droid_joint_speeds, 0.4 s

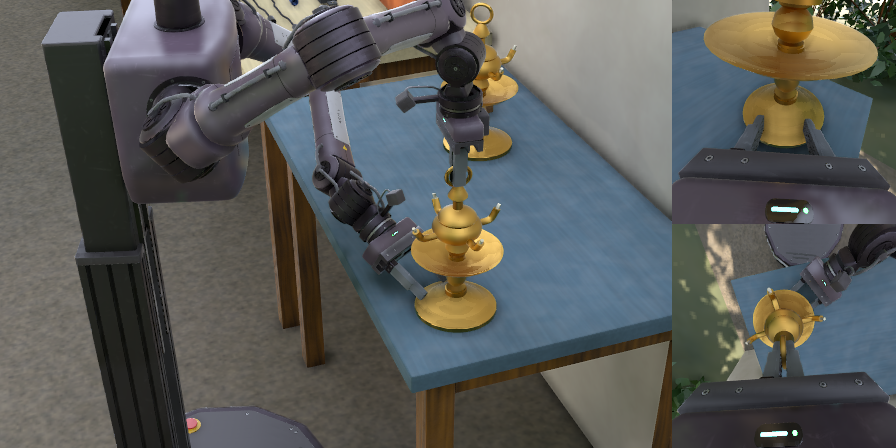R joints 129 22 -119 97 -73 34 152, 487 -95 1057, 0 0 -100, -17 99 0, 6. L joints 50 37 -106 109 22 -36 -124, 448 -59 818, 65 -58 -49, -67 -74 -1, 56. Torso joints 716. Base. Camera 307 -1537 1910, -1 84 -54, 100 -1 -4

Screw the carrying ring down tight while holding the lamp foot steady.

[-0.03, 0.02, 0.04, 0.00, -0.05, -0.03, 0.49, 0.58, 0.00, 0.00, 0.00, 0.00, 0.00, 0.00, 0.00, 0.49, 0.000, 0.000, 0.000, 0.000]
